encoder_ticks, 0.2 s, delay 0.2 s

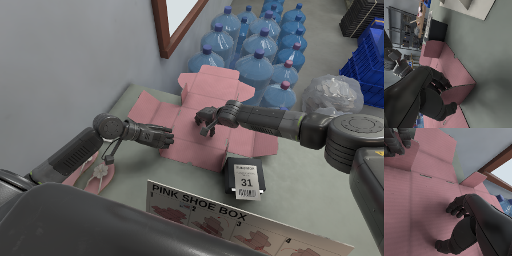R joints 71 6 -110 67 60 -28 26, 487 96 17, 3 -2 -100, 57 82 0, 64, tips 15 6 124, 21 84 125, 4 86 125, -13 87 122, -28 89 109. L joints -10 43 -7 116 70 -57 -90, 355 235 59, 53 -2 -85, 5 100 1, 26, tips 15 -26 124, 21 -68 125, 4 -67 125, -13 -68 122, -28 -70 109. Torso joints 367. Base. Head 17 56. Camera 57 22 667, 53 16 -83, 29 -96 0
2855,2112,793,2815,2734,1730,2342,64,15,6,124,21,84,125,4,86,125,-13,87,122,-28,89,109,1930,2538,1965,3363,2847,1403,1026,26,15,-26,124,21,-68,125,4,-67,125,-13,-68,122,-28,-70,109,367,0,0,2048,2243,2687

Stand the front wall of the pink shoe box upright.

2847,2103,785,2798,2743,1728,2331,68,15,7,124,22,94,126,4,87,126,-12,87,122,-28,90,109,1938,2537,1962,3356,2850,1401,1024,26,15,-26,124,21,-68,125,4,-67,125,-13,-68,122,-28,-70,109,367,0,0,2048,2243,2687
